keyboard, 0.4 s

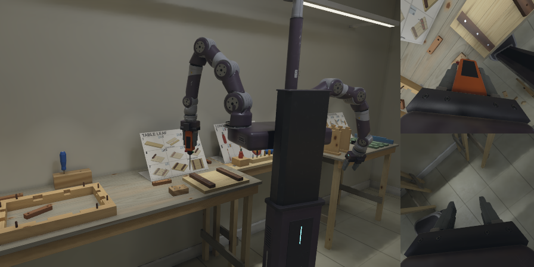R 921 518 1589, -4 88 47, 100 0 7, 55. L -48 336 1404, 0 100 2, 90 0 -44, 46. Base. Camera 1414, 0 20 98, 100 -2 0

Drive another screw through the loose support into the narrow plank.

L> a38 f23 s51 e1 x10
